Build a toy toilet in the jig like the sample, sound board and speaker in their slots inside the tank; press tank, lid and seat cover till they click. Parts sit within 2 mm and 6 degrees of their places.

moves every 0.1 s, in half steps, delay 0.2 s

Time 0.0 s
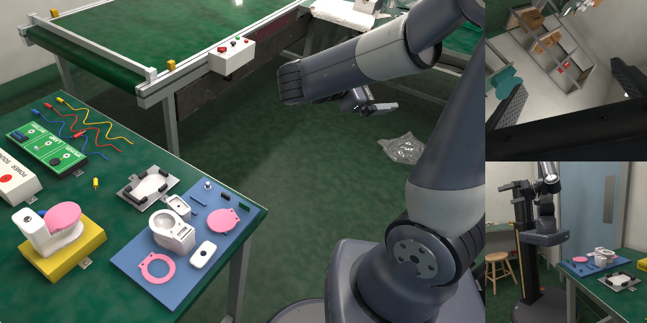C544 R578593413585522547465458583110e568520340

hold
R492510493499500510500
R479528482497500524500
R458548466496498541500
R436564449494498556500
R421566439492500564500
R411564435491500569500
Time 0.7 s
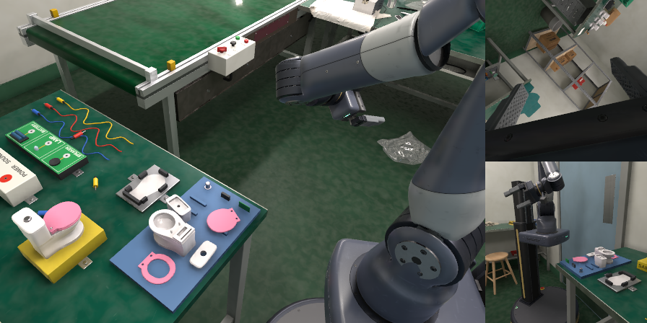C544 R571601407577542547475452584110e570519337

R406554434489502567500
R403542429488504566500
R400532423487504563500
R398522422484506561500
R400510420481508561500
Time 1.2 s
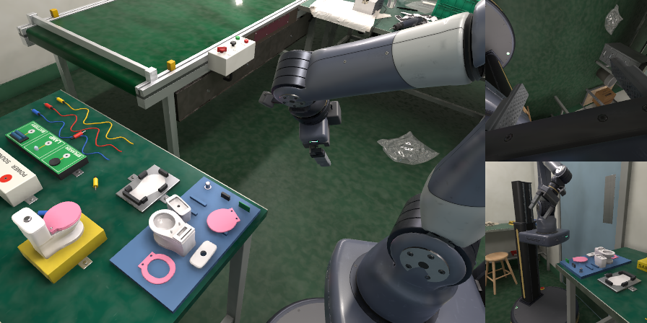C544 R546615388538583540506454589110e579518326

R399500418481508561500
R405490417478508558500
R406478416477510557500
R421474426478508550500
R442476442481506537500
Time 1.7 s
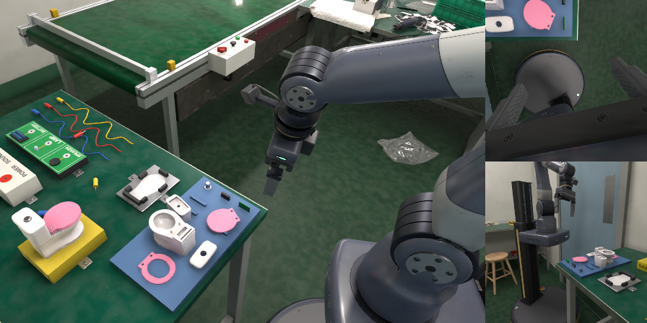C544 R519615366490597523531481593110e591518320

R464482466487504524500
R485492487
hold
hold
hold
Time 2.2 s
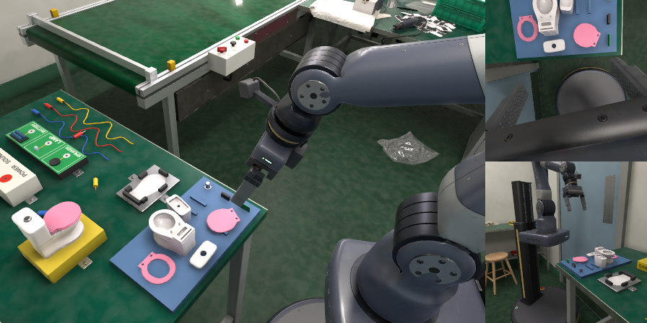C544 R508611355468594513537500593110e598520318

hold
B500499500
B498495503
B494487508
B490478513
B487470517
B484463521
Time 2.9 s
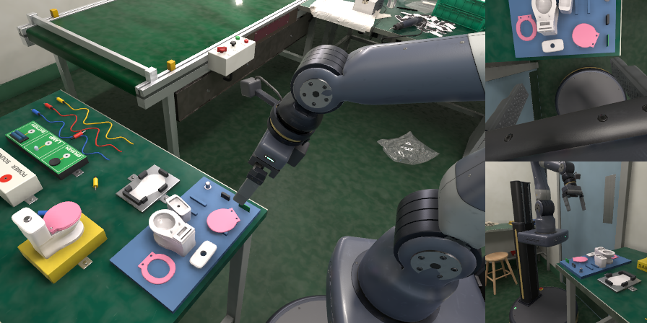C544 R510611356468594513536499593110e599520321

B481456526
B479449530
B478445532
B476441534
B475438536
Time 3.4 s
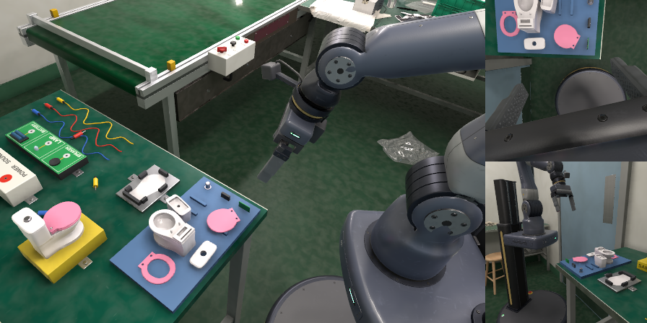C544 R519611371466594510527499596110e611520342

B474438536
B474437536
B475438535
B476441534
B477444533
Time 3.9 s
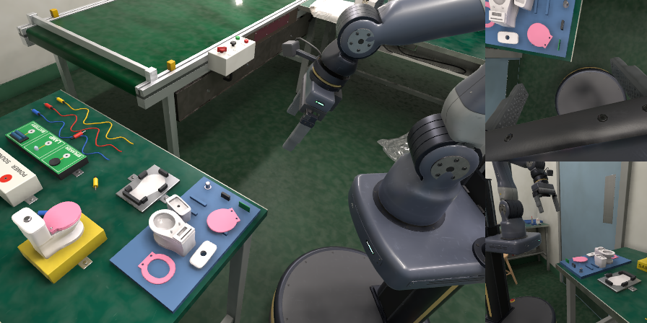C544 R530611393465594505513500599110e625520376

B479450529
B481455526
B484463522
B487470518
B490478513
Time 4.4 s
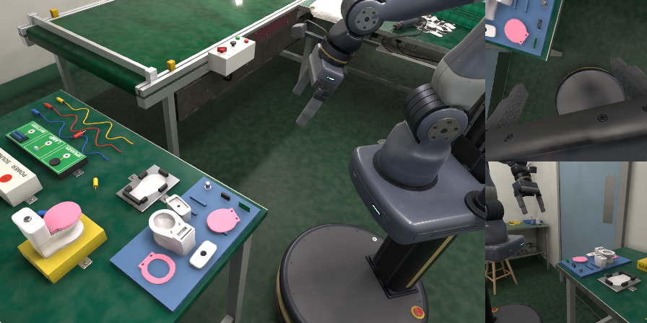C544 R536611413465594501502500600110e633520408

B494486508
B498494504
B500495505
B501490512
B502482521
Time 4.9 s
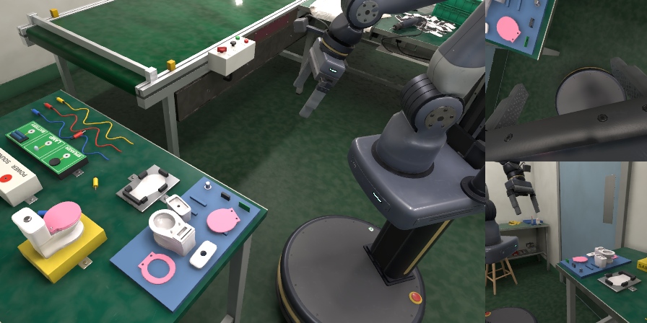C544 R538611418465594500498500600110e635520420

B503474530
B503467538
B504461546
B505456553
B507450560
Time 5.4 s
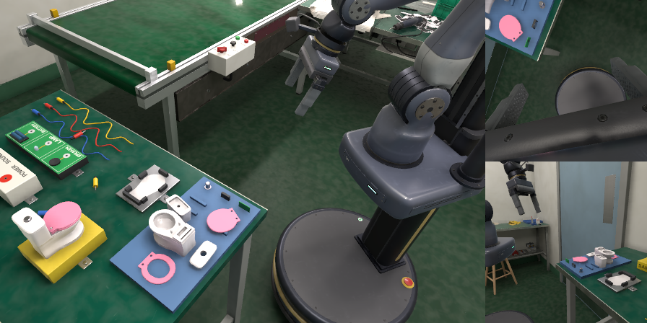C544 R534611421465594496487499599110e631520430

B507446565
B508441571
B509438574
B509435577
B509434579
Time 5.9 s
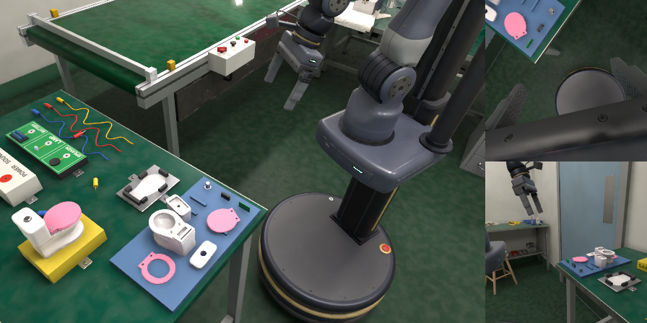C544 R524611423467594488464499593110e616520456

B510432581
B510432580
B510434579
B509435578
B509437576
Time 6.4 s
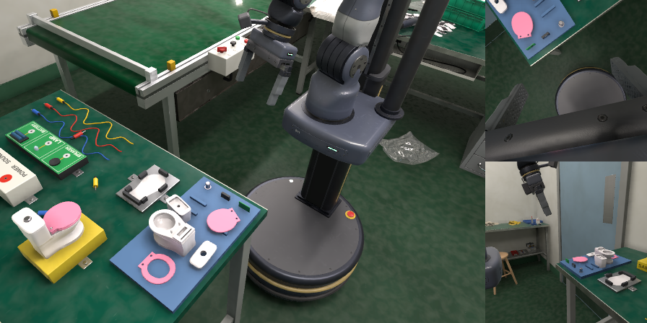C544 R510611424473594478437500578110e589520482

B508440571
B508443567
B507449561
B506455555
B504460548
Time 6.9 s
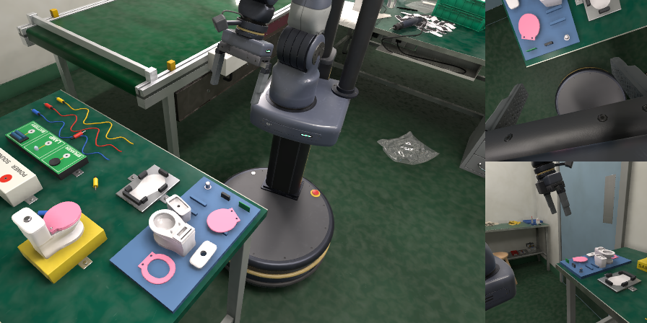C544 R499611421480594472418500558110e558520499

B503466540
B503473532
B502480523
B501487515
B500495507
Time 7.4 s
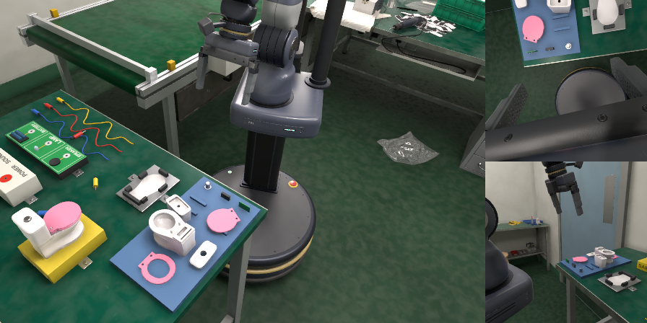C544 R493611417484594469410500544110e537520504

hold
hold
hold
hold
R500502500
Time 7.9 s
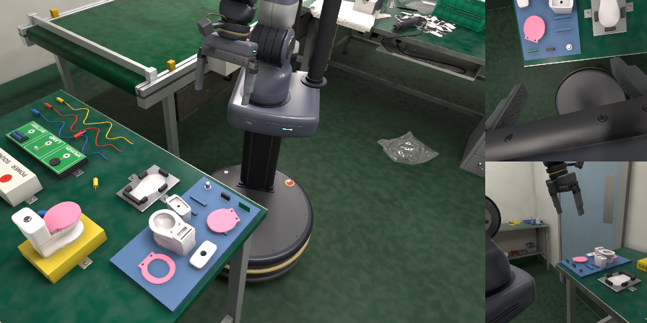C544 R493611417485594469409500542110e534520504

R500512500e500512500
R498524499e500526500
R497536500e500538500
R499546502e500540497
R500550500e498540496
R500546500e498540496
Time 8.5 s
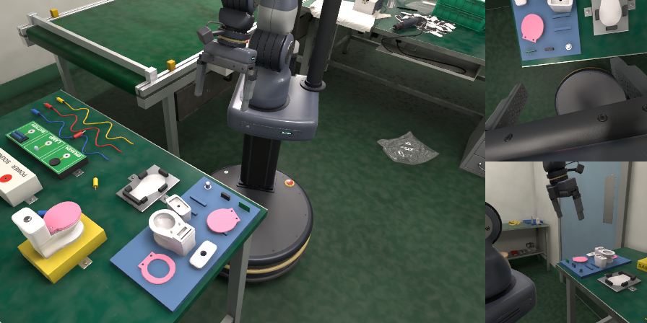C544 R492616417485594469409500542110e534524504

R500544500e498540499
R500538500e500540500
R500536500e502540501
R500536500e502540501
R497540500e500540500
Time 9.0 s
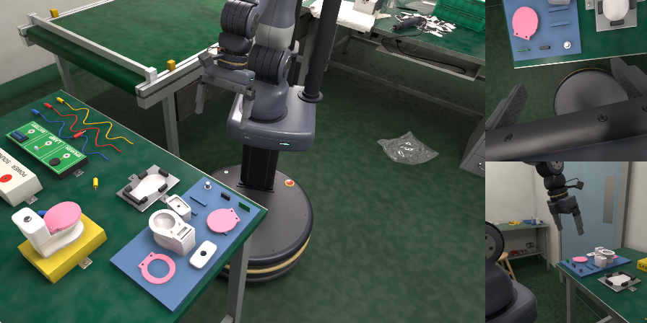C544 R493629417485594469409500542110e533536504

R497542500e500540500
R500540500e500542500
R500540500e500542500
R500536500e500542503
R500526500e502542507
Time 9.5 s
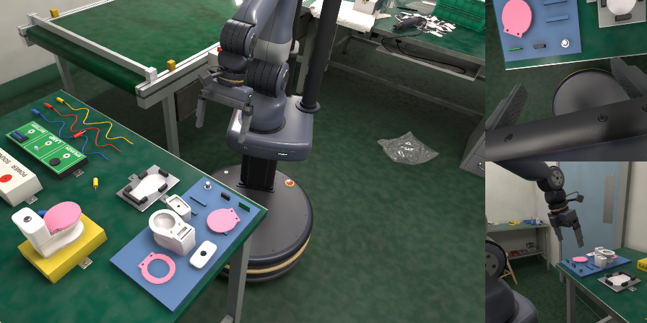C544 R492640417485594469409500542110e533547504

R500512500e503526505
hold
hold
hold
hold
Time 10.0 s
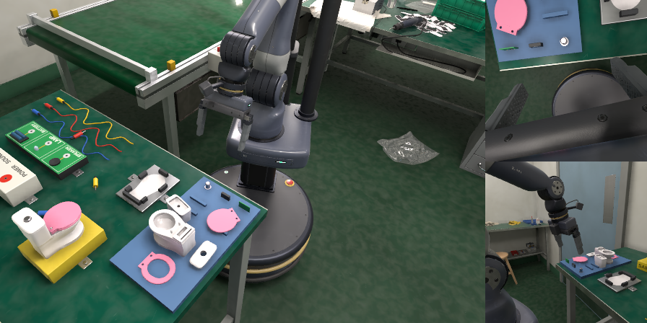C544 R493645417485594468409500542110e534555505

R491504485503488500471
R480506467504474498500
R470510444504460498500
R463510430506448499500
R458512421505438497500
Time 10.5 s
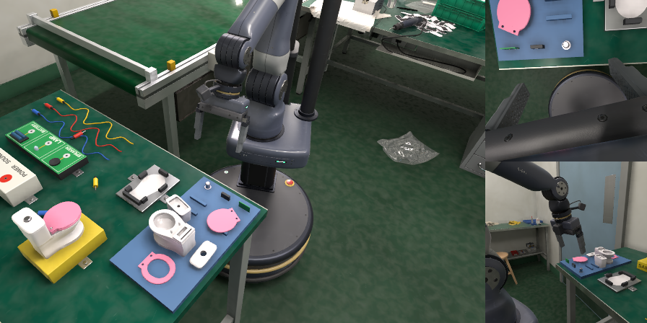C544 R491646413488594469406499533101e532553499

R457512418502436497500
R456512417500436497500
R457510418497436498500
R456510417495436496500
R457510418491436495500
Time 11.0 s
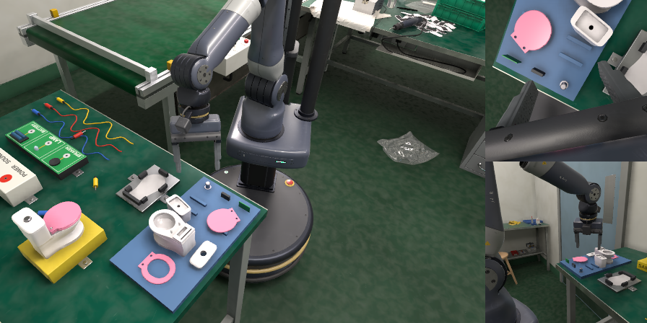C544 R480649392507596472402501479081e516554472

R457510418488438496500
R459510422488440496500
R465512437488452496500
R475512457490466497500
R489504479494482498500
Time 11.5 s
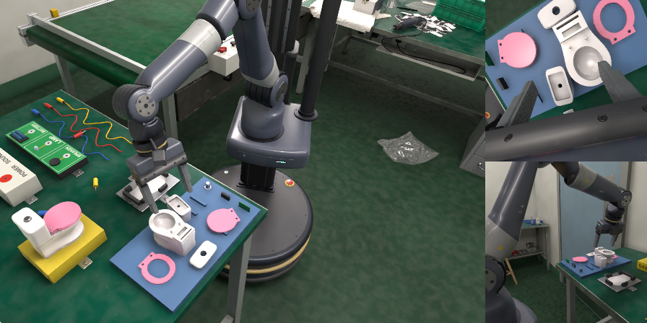C544 R468652370528593476432501427081e497566448

R498500493
hold
hold
hold
hold
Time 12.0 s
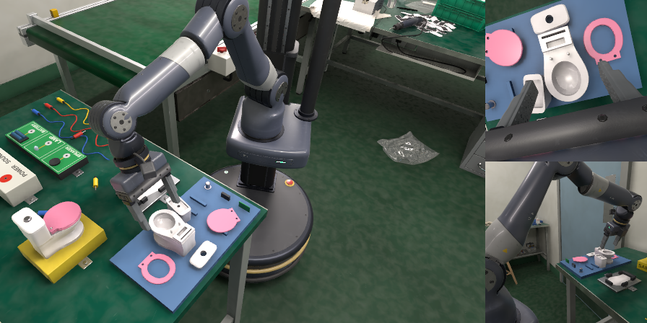C544 R464654363533591477445499417081e492572442

R500498503
R500496503
hold
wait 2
R506516502
R510532503
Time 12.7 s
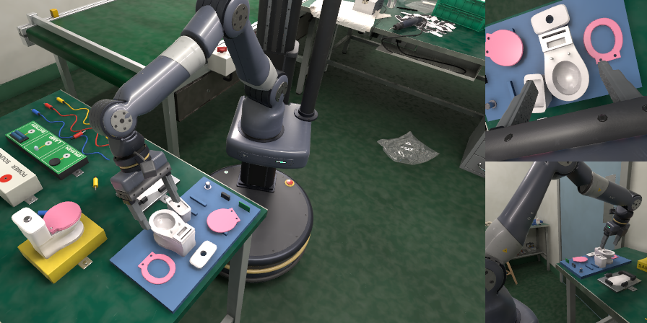C544 R465654364533591477445499417081e492572442

R509536502
R504534501
R500520500
hold
hold
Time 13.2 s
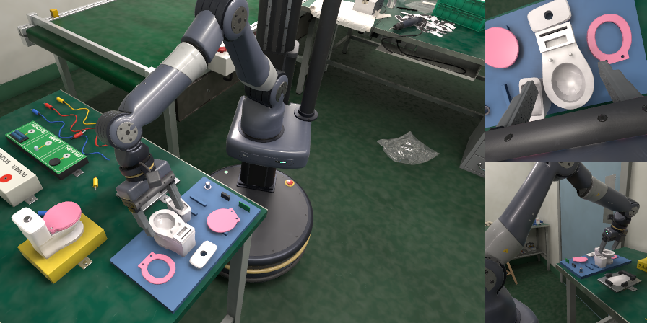C544 R466661364533591477445499417081e491573440

R500498503498500499475
hold
hold
hold
hold
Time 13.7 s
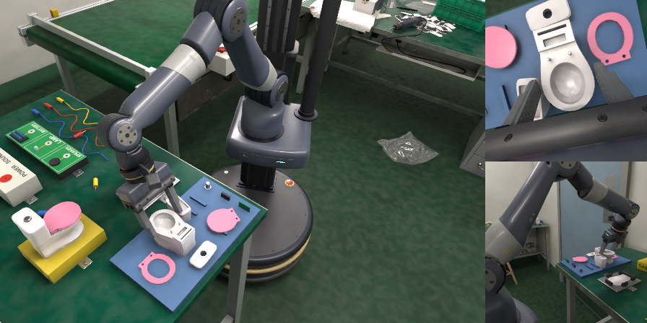C544 R466662364534591476445499417067e491573440

hold
R502498501
R502488501500500500490
R502478501
R502474501
R499476502
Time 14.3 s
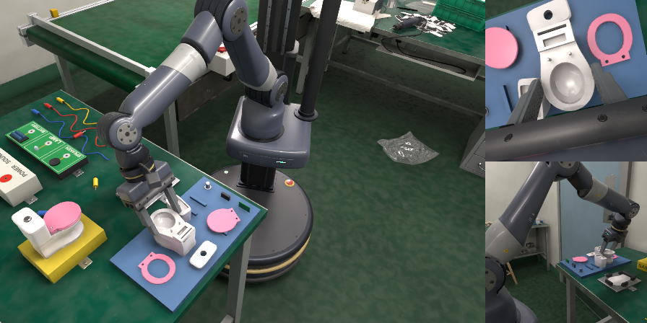C544 R466661364534591476445499417064e491573441

R499484502
hold
hold
R502498501
R500494500
R492474497
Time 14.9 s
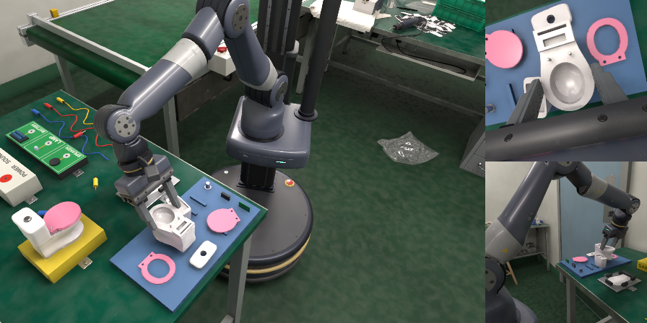C544 R466657364534591476445499417064e492572442

R484454495502502501500
R480454510505522504500
R478464528509546505500
R477478548511562506500
R478490561509566507500
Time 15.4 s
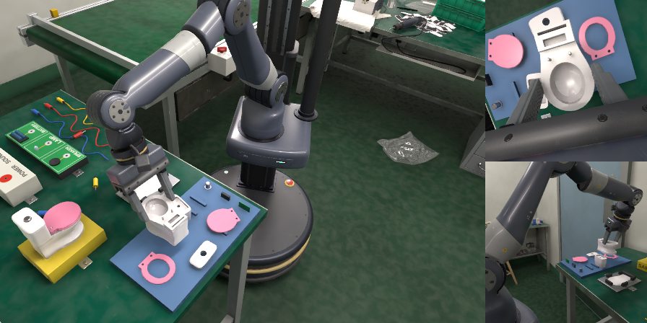C544 R462649365529592475435500424064e493571443

R478496567507568508500
R479498570505568507500
R479496570502568504500
R477496568498570503500
R477496568495570503500
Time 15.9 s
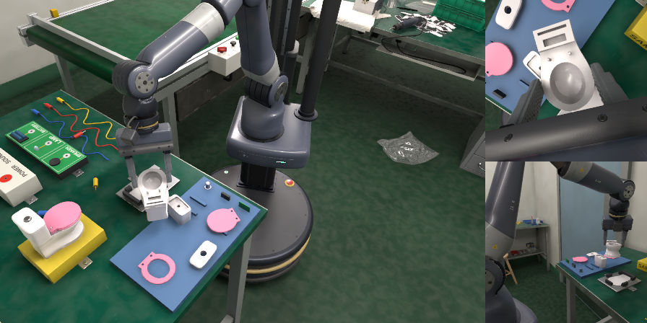C544 R456646381506595469403499478064e502560459

R478498567493568502500
R480504561489568501500
R481512554488564503500
R487522543490544503500
R492534529494522501500
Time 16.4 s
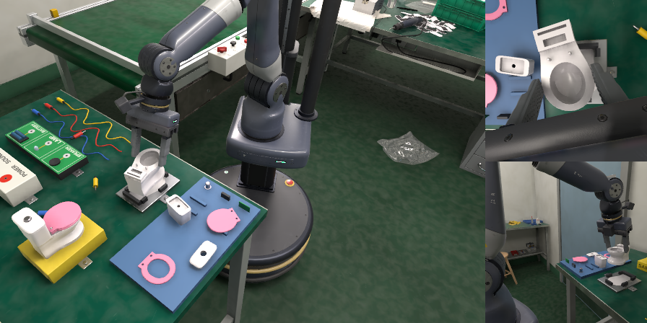C544 R450647399482592465409498542064e512555473

R494542518497510500500
R497542508
R499526502
hold
hold
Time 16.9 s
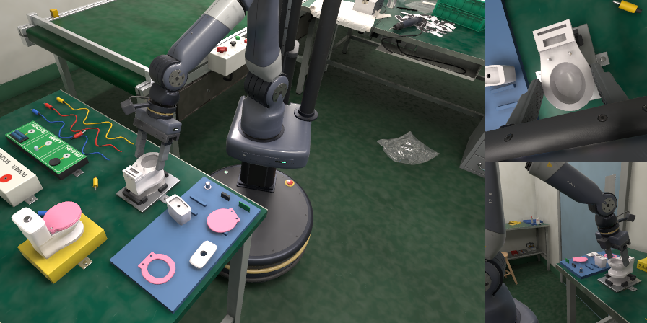C544 R448656405476590465417500556064e512554474

hold
hold
hold
R500500500
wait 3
R500502500
R500506503
R501508506
R501510506
R501510506
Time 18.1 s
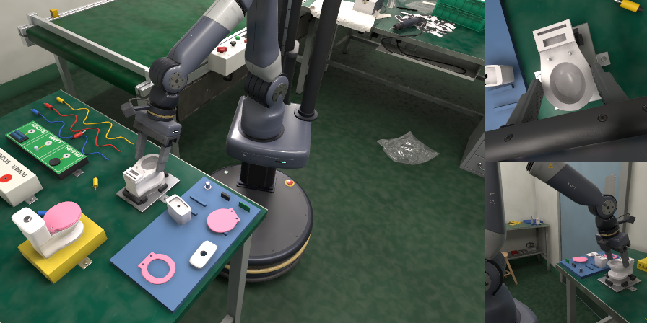C544 R448657405476590465417500556064e511555473

R500510503
R500510500
R500510500
R500510500
R500510500
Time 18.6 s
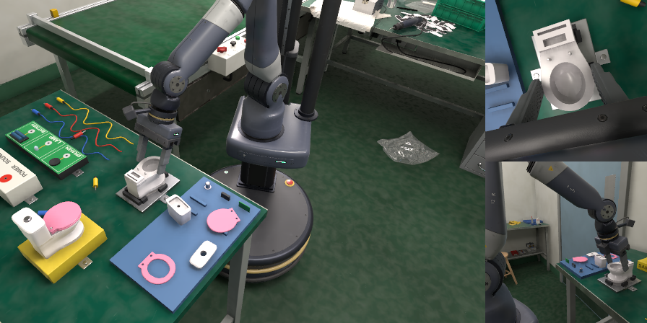C544 R448660405476590465417500556064e510555472

R500510500
hold
R500502503
hold
hold
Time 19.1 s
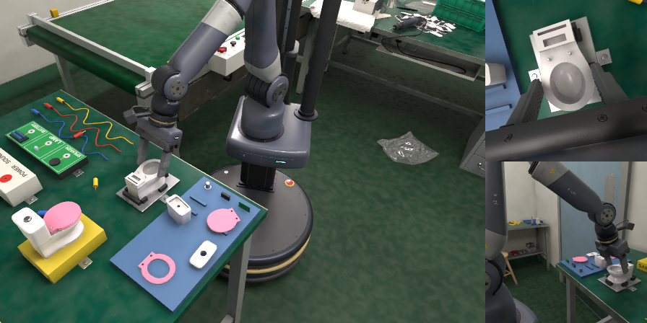C544 R448663405476590465417500556064e509555471

R500500500
hold
hold
hold
R500500500500500500512
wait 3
R500496500
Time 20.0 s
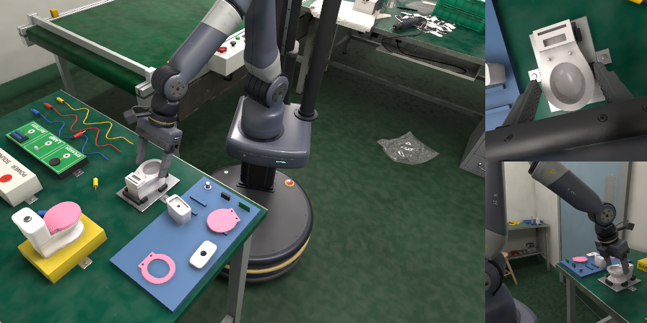C544 R448663405476590465417499556075e509555471

R502478501
R504458501500500500466
R536466496501500498500
R575492488
R596512481501500498500
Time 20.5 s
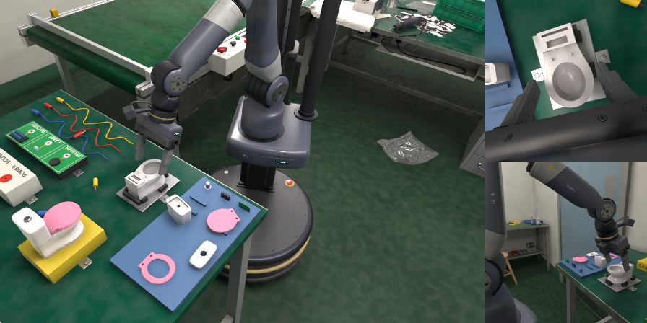C544 R448658405476590465417499556070e511555474

R599520481501500498500
R600524482504500498500
R600524482
R599522481
R599522481501500498500
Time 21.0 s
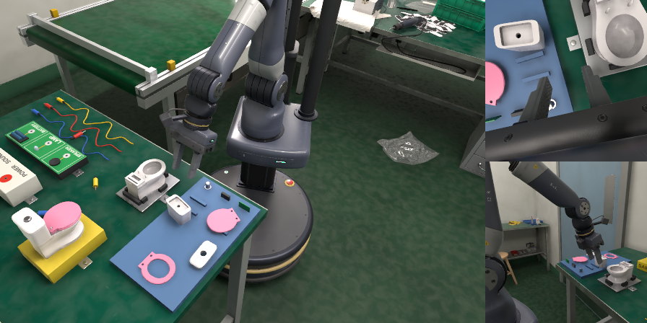C544 R473660401477591467417499556042e519553477

R584522484
R563522488
R536514493
R514506498
R502502501501498498500
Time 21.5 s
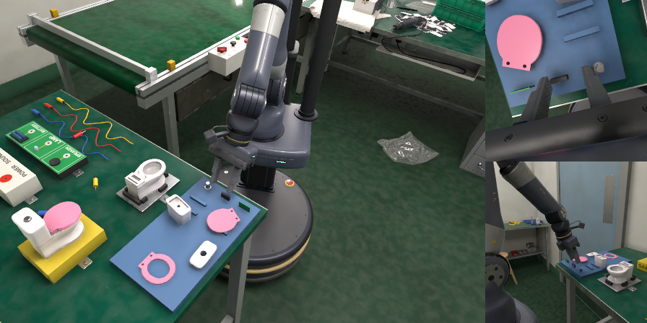C544 R497667396477592468417499556042e523553474

hold
hold
hold
hold
R501510496
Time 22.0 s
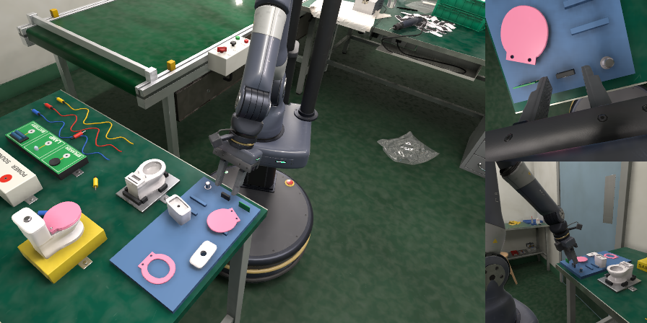C544 R499667396478592468417499556042e523554473

R501522493
R499528492498500499500
R497526495
R497514498
hold
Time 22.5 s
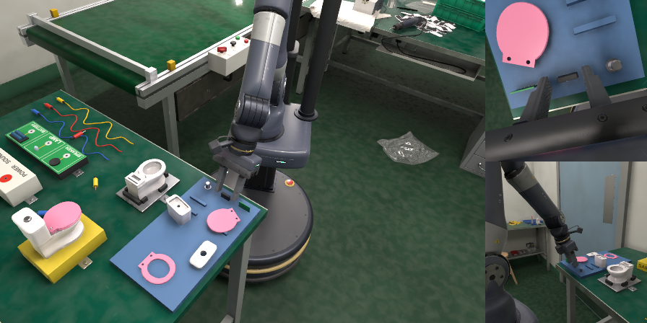C544 R499672394478592468417500556042e522554469

hold
R500498500500500500479
hold
hold
hold
R502500501
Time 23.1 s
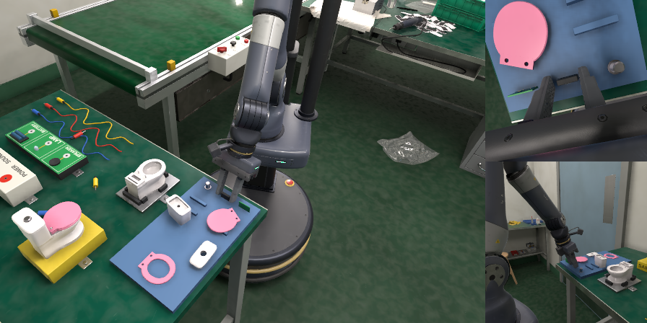C544 R498673394478592468417500556029e521555467

hold
R500498500500500500495
R500488500
R500478500
R502474501
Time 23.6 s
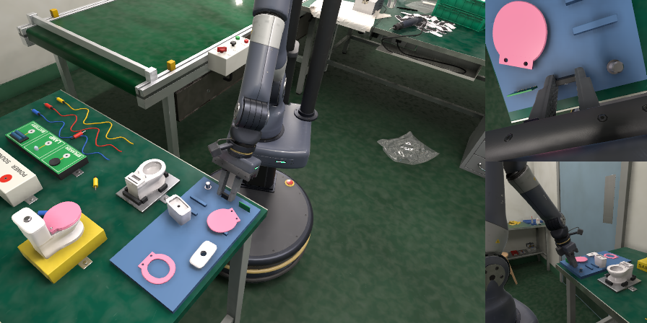C544 R498673394478592468417500556025e521555467

R499476502
R499484502
hold
hold
hold
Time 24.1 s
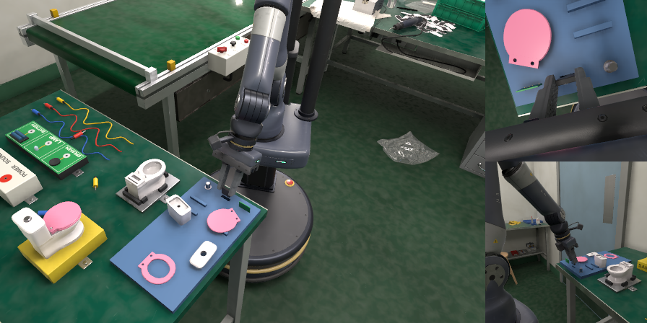C544 R498668394478592468417500556025e522554472

hold
hold
R497500500
hold
R499500502
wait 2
R482494501
R462488500
R438482502
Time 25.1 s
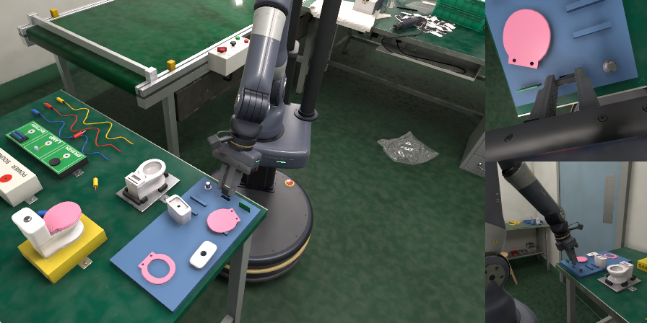C544 R498668394478592468417500556025e522554472

R420476501
R410472501
R408472501
R406472503
R406472503
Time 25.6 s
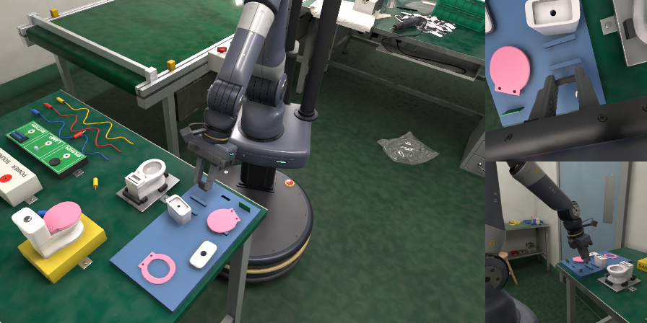C544 R481663394478592468417500556025e519554473

R405472502
R408472501
R409474503
R416478503499498502500
R443500501
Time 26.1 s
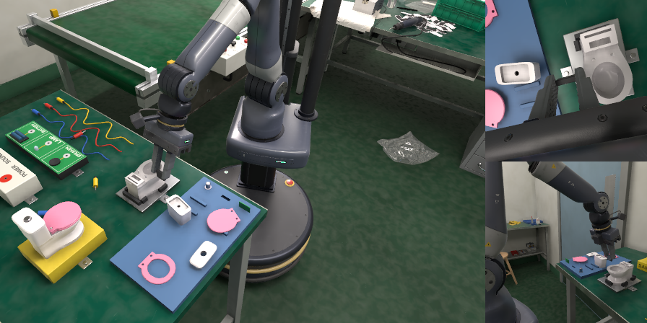C544 R455655395478592468417500556025e512555470

R472520501
R490518500
R497506500
hold
hold
